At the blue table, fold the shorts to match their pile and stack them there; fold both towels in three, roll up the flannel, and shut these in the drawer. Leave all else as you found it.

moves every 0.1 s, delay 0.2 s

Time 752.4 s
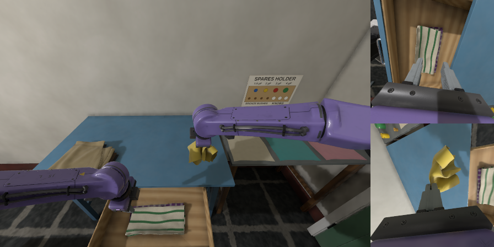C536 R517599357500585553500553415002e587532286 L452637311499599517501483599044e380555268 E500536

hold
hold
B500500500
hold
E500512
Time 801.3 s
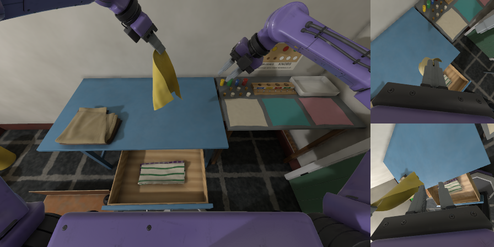C555 R539580364452585522577553465030e614551285 L482561374544585530557500418002e431511277 E500555

R497508497487508514500 L502495500
R497508497486508515500 L502496500
R497508497486508515500 L502495500
R496507497485508515500 L502495499
R496508497485508515500 L501495499
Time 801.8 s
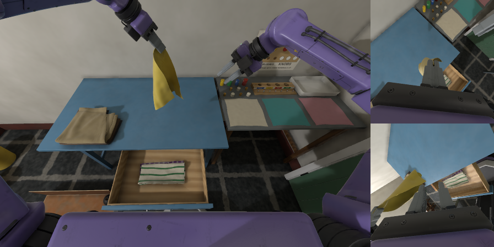C555 R538583363442580516567557452030e615554285 L482560374544585530557500418002e431511277 E500555

R496507497485509515500 L501495500
R497508498485509514500 L501495500
R497507498485508514500 L502496500
R497507498486508515500 L502496500
R497507498486508515500 L502496500
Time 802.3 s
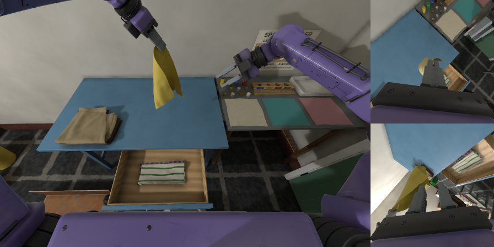C555 R537586362427568507547557433030e617558285 L483557374544585530557500418002e432511277 E500555

R497507498486508515500 L501495500
R497507498485508515500 L501495499
R497506499485508515500 L501495500
R497506499485509515497 L501495500
R497506499486508514497 L502496500
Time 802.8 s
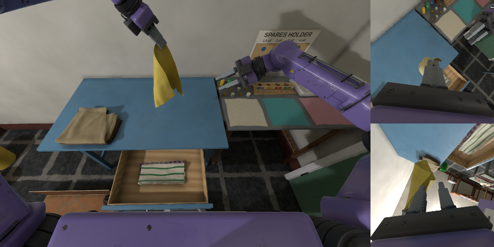C555 R536589361416554504528550418030e619564284 L483556374544585530557500418002e432511277 E500555

R497507499486509514500 L501496500
R498506499486508515500 L501496500
R498507499485508515500 L501495500
R496506498483506515500
R495506498482504514500
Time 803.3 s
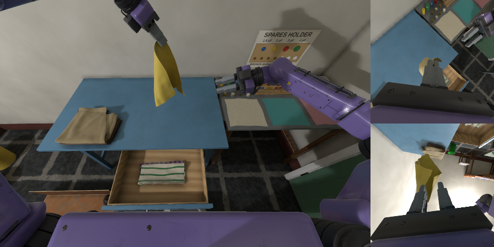C555 R534592361406534506506533406027e621569281 L484554374544585530557500418002e433511277 E500555

R493506497481502514500
R493506497481502514500
R493506497480502515500
R493506497480502515500
R493506497480501515500e497519501
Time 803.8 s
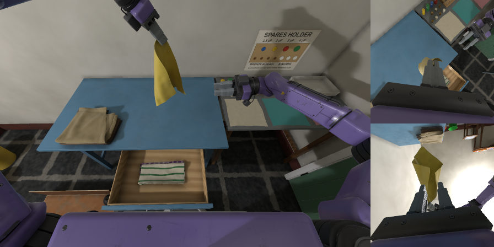C555 R532594360401514506495507400027e621574281 L484553374544585530557500418002e433511277 E500555

R493506498481501515500e497518501
R494506498481501514500
R494506498481502514500
R494506498480502514500
R494506498480502515500
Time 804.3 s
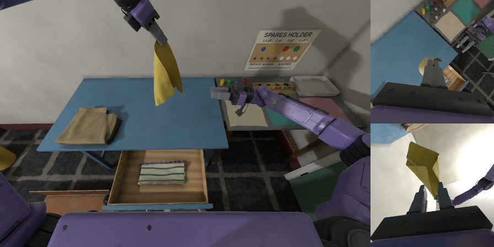C555 R529597359400494507495477403027e620581282 L484553374544585530557500418002e433511277 E500555

R494506498480501515500
R495506499480501515500
R495507499481502514500
R495507500480502514500
R494507499480502514500
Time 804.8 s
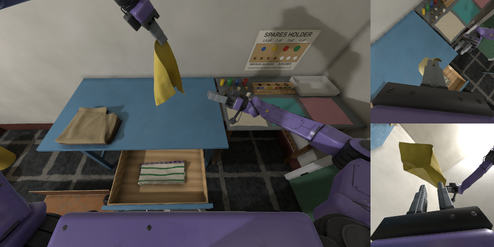C555 R527599359404476514501449414027e619587282 L484553374544585530557500418002e433511277 E500555

R494507499480501515500
R495507499481502515500
R496507500482502514500
R497505500487501510500
hold
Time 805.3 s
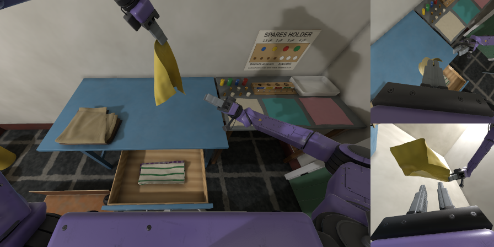C555 R525602358411462525512428432027e618593281 L484553374544585530557500418002e433511277 E500555

hold
hold
hold
Re500509494
Re499517490
Re498524487
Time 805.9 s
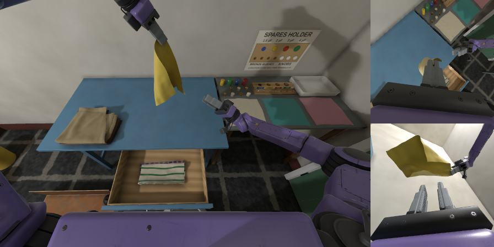C555 R524604358415457530518422441027e618595280 L484553374544585530557500418002e433511277 E500555

Re497524487
Re495525487
R500500500e494524487
Re492525487
Re493521489
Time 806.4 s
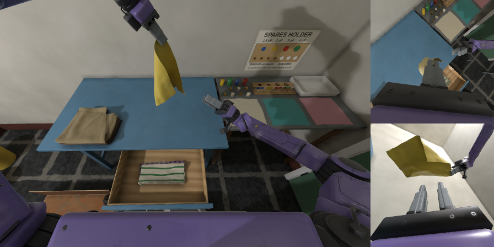C555 R524604358415457530518422440027e617604275 L484553374544585530557500418002e433511277 E500555

hold
hold
hold
hold
R497501499495497505500
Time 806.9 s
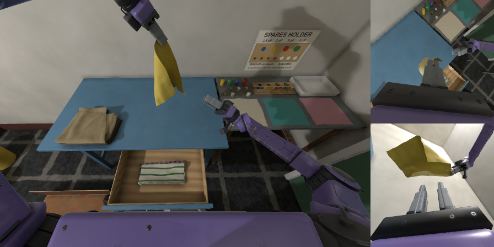C555 R524604358415457531518422440027e614611272 L484553374544585530557500418002e433511277 E500555

R495502499491494510500
R493503499487492514500
R492503500487491515500
R492504500486491515500
R492504499486491515500
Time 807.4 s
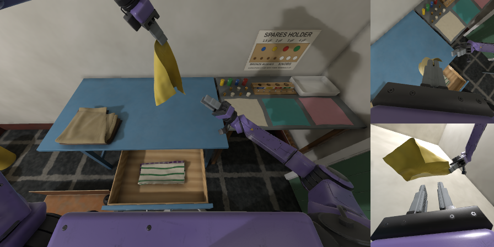C555 R523604358417452530528419448027e612613273 L484553374544585530557500418002e433511277 E500555

R492504499486491515500
R493503499487491515500
R493503500487491515500
R493504500487491515500
R492504500486491515500
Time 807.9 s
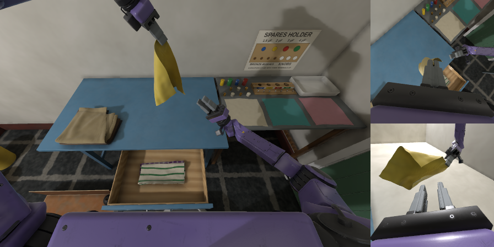C555 R519606358426439530554421472027e606618274 L484553374544585530557500418002e433511277 E500555

R493504500486491515500
R493503500486491516500
R494504501486491516497
R493505501486491515500
R493504501487491515500
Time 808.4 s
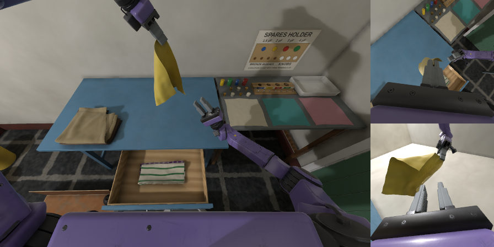C555 R516608358437430534573432496026e600623275 L484553374544585530557500418002e433511277 E500555

R492503501488489514500
R493502501490487513500
R492502502491486513500
R492502502492485512500
R492502502491485513500
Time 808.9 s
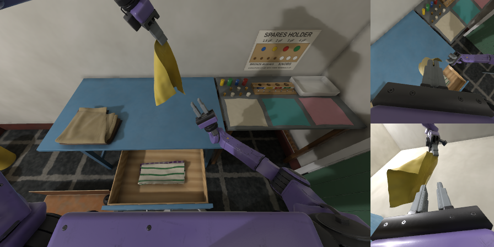C555 R513609359447424538584450520024e593627275 L484553374544585530557500418002e433511277 E500555

R492501502491485512500
R493502503491485512500
R492501503492485512500
R493502503492485512500
R492502503491486513500
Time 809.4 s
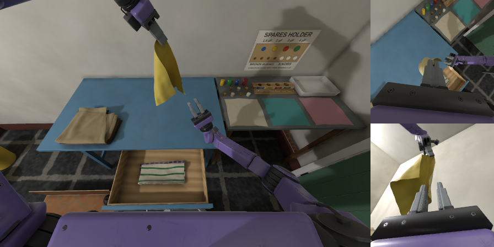C555 R510610360453420536585470544024e587628277 L484553374544585530557500418002e433511277 E500555

R492502503491486512500
R493501503492486512500
R495501502494490508500
hold
hold
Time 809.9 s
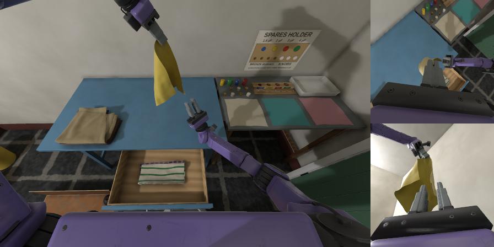C555 R507611361460416537576492564024e580629279 L484553374544585530557500418002e433511277 E500555

hold
R498497501
R495494504
R492491506501500500500
R491490506
R491490506
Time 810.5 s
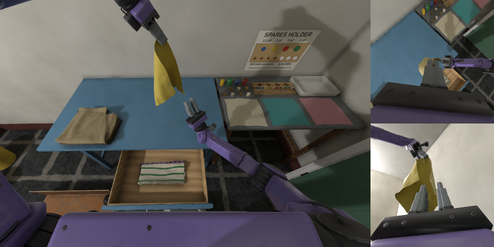C555 R506610362461416538575495566024e578629280 L484553374544585530557500418002e433511277 E500555

R492490506
R493490506
R493490506
R494489506
R494489506
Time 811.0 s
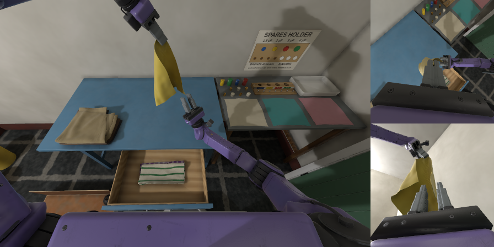C555 R502606365461416537575494566024e575628283 L484553374544585530557500418002e433511277 E500555

R494488506
R494489505
R496492503
hold
hold
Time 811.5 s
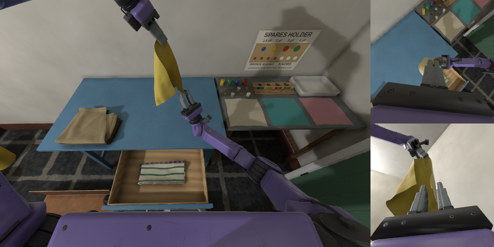C555 R500602367461416537575494566024e574626285 L484553374544585530557500418002e433511277 E500555

hold
R500500500500500501492
hold
R500500500
hold
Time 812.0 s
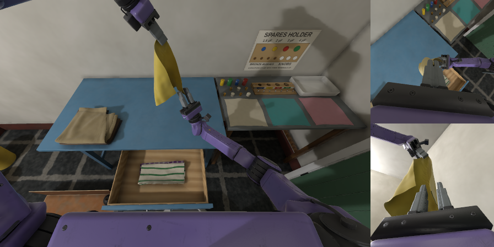C555 R499601368461416537575494566016e573626285 L484553374544585530557500418002e433511277 E500555

R500500500500500500493
hold
R500500500500500500492
hold
hold
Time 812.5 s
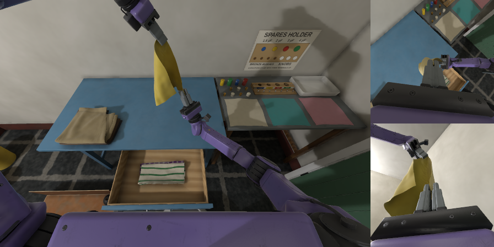C555 R499601368462415537575495566002e573626285 L484553374544585530557500418002e433511277 E500555

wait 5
R505501498498497496500 L498505497501502497500
R509502496496495492500 L496510495502504494500
R513503494495493489500 L494514492503505491500
R514502494495492489500 L494514492503505490500
R513502494495492489500 L494515492503506490500
R513502495495492489500 L494516493503506490500
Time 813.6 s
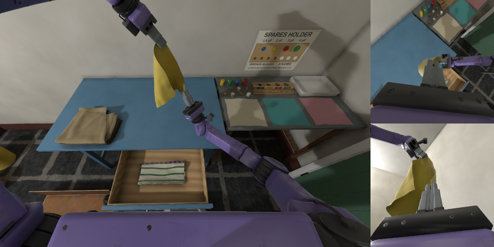C555 R501601367454420538572492569002e580625284 L483556372549582530554498416002e429511276 E500555

R512502495495492489500e531487495 L495517493503506490500
R513502495495492490500 L495516492503506490500
R512501494495492490500 L496516492503506490500
R512501494495492489500 L496516492503506490500
R511501495495492489500 L496517492503506490500
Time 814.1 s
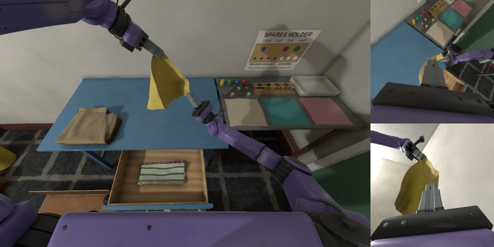C555 R507602364438431538561487578002e595620282 L481563369563572529547495412002e416514275 E500555

R511501495495492489500 L496517493503506490500
R511501495495492489500 L496517493503506490500
R511500495495492489500 L496517493503506490500
R510500495495492489500 L497517492503506490500
R510500495494492489500 L497518492503506490500
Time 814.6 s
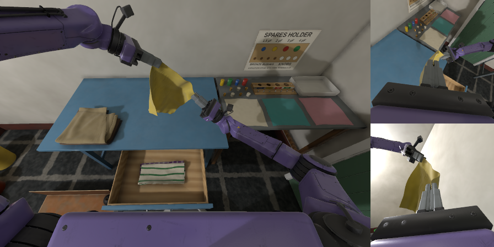C555 R512603362424445535550485585002e606611281 L479570366575560526538493408002e404521276 E500555

R510500495494492489500 L498518492503506490500
R510500495495492489500 L498518492503506490500
R509500495495492489500 L498518492503506490500
R509500495495492489500 L498517492503506490500
R509500495495492489500 L498518492503506490500
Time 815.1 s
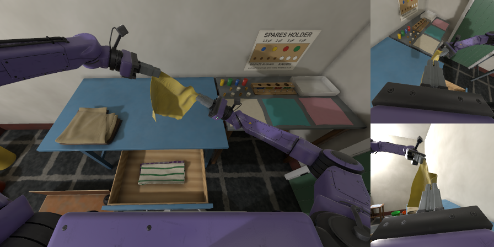C555 R516603360413461529537485592002e614601281 L478578363585547522528492404002e395532278 E500555

R509500494495492489500 L498518492503506489500
R508499494495492489500 L499519492503506490500e486532505
R508499494495492489500 L499518492503506490500e489530505
R508499495494492489500 L499519493503506490500
R508499495494492489500 L499519493503506490500
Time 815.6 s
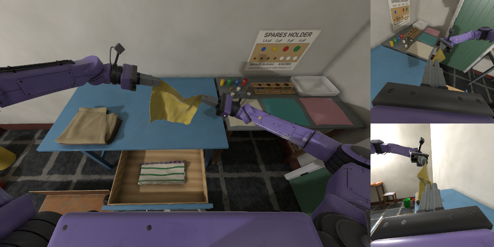C555 R520603358405478521524488596002e619591280 L477585360593533516519493402002e388544280 E500555

R507499496494492489500 L500519492503506490500
R507499495495492489500 L501519492503506490500
R506499495495492489500 L501519492503506490500
R506498495495492489500 L501520492503506490500
R506498495495492489500 L501519492504506490500
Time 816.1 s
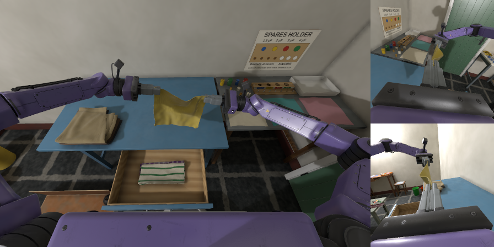C555 R523602356401495511512493599002e621583281 L477593356598519508509496401002e385555282 E500555

R505498496495493490500 L501519493503506490500
R504499496496495493500 L501513495502504493500
L501507497
hold
hold
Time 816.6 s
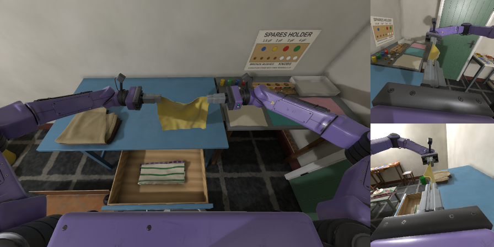C555 R525602354401510501501500600002e620577282 L478601353600504501501499400002e386564286 E500555

hold
hold
hold
R499499500
R499499500
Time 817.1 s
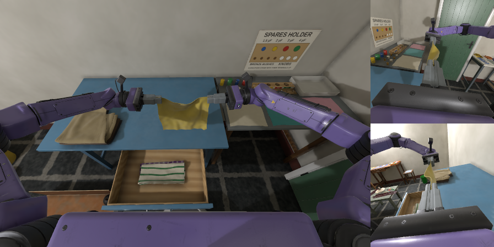C555 R526602354401511500500500600002e620576282 L478601353600504500500499400002e386564286 E500555

hold
hold
hold
R500500500500499500500
hold
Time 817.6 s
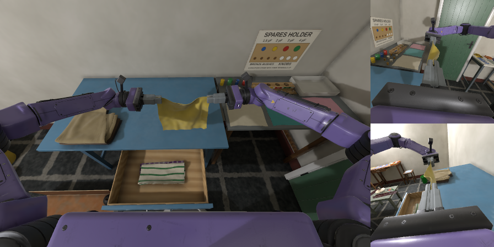C555 R525601354401511500500500600002e620576283 L478602353600504500500499400002e386564286 E500555

hold
hold
hold
hold
hold
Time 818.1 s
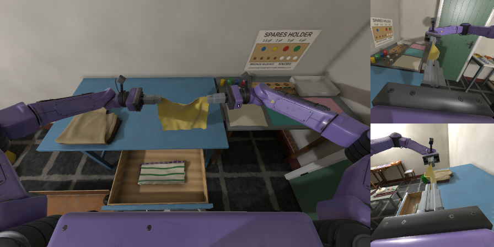C555 R525601354401511499499500600002e620576283 L478602353600504500500499400002e386564286 E500555

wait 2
R501500500500500502500 L499500500501500499500
R502500500500500504500 L498500500
R503500500500500506500 L497500500501500498500
R503500500500500506500 L497500500
R503501499500500506500 L497500500500501498500
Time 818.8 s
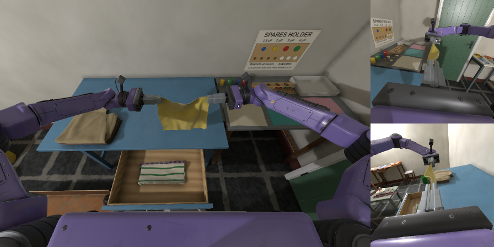C555 R526602354400509499499500600002e620577283 L478602353600503501501500400002e386564286 E500555

R503501500502500506500 L498500501502501498500
R502500500508500504500 L498500501508501498500
R501500500516499503500 L499500500516500499500
R500500500522499501500 L500500499522500500500
R500501499524500501500 L500500499524500500500
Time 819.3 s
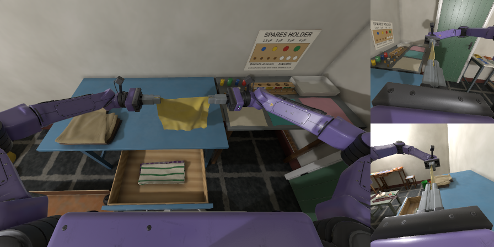C555 R527602354400501500500498600002e620580282 L476602354600500500500503400002e386566286 E500555

R500501499524500500500 L500501500525500500500
R500501499524500500500e501506497 L500501500525500500500
R500501500525500500500 L500501500525500500500
R500500500525500500500 L500500500524500500500
R500500500525500500500 L500501500524500501500
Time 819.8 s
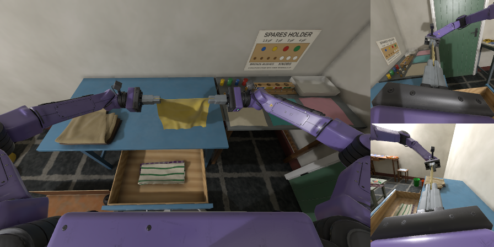C555 R527602354400500499499465594002e620581282 L476602353600500500500536407002e385568286 E500555

R500500500524500500500 L500501499524500501500
R500501500524500501500 L500501500525500500500
R500501500524500501500 L500500500525500500500
R500501500525500501500 L500501500525500500500
R500500500525500500500 L500500500524500500500
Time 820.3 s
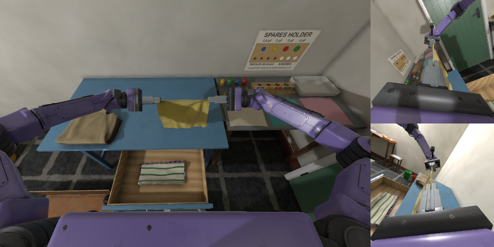C555 R527602354400500499499434575002e620584282 L476602353600500500500567425002e385569285 E500555

R500501500525500500500e500509497 L500501499524500500500
R500501499524500500500 L500501500524500500500
R500501500524500500500 L500501500525500500500
R500501500524500500500 L500501500525500500500
R500501500525500500500 L500500500525500500500
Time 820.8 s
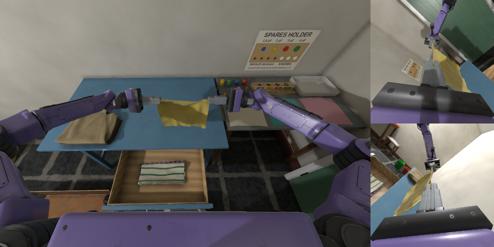C555 R527603354400500499500411546002e620586281 L476603353600500500500589454002e385571285 E500555

R500500500525500501500 L500500500524500500500
R500500499525500501500 L500501499524500500500
R500501499524500501500 L500500499524500500500
R500500500524500500500 L500501500524500501500
R500501500524500500500 L500501500524500501500e499507498
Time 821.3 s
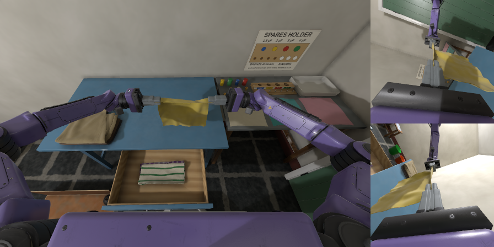C555 R527603354400500500500401511002e620588280 L476603354600500500500599489002e384573285 E500555

R500501500525500500500 L500501500525500500500
R500501500525500500500 L500501500525500500500
R500500500525500500500 L500500500525499500500
R500500500524500500500 L500500500524499500500
R500501499524500500500 L500501500524500500500
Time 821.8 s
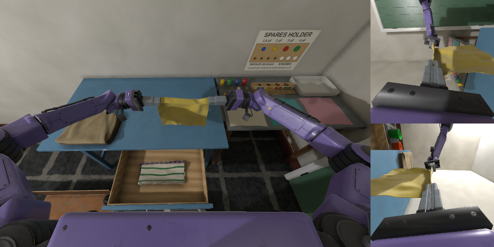C555 R527604354400500500500403475002e620590280 L477604353600500500500597525002e384576284 E500555

R499501499524500500500e498508499 L500501499524500500500
R499501500524500500500 L500501500525500500500
R500501500525499500500 L500500500525500500500
R500501500525500501500 L500500500525500501500
R501500500525500501500 L500501499524500501500
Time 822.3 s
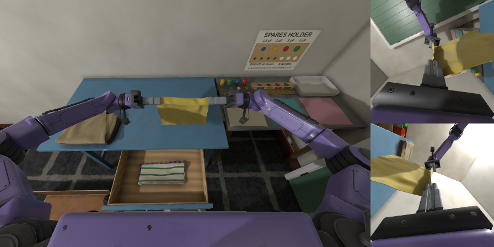C555 R527604354400500500500418443002e619593279 L476604353600500500500582558002e383577283 E500555

R500501500524500501500 L500501500524500500500
R500500500523500500500 L500501500523500500500
R500500499516500500500 L500500500517500500500
R500500500
hold
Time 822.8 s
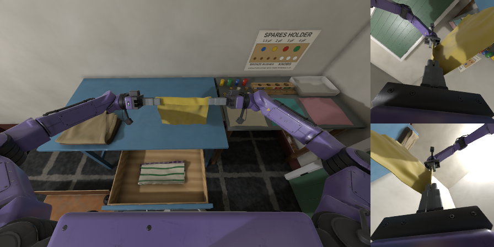C555 R527604354400500499501444417002e618595279 L476604354600500500500556583002e383579283 E500555

L500500499
hold
hold
hold
hold
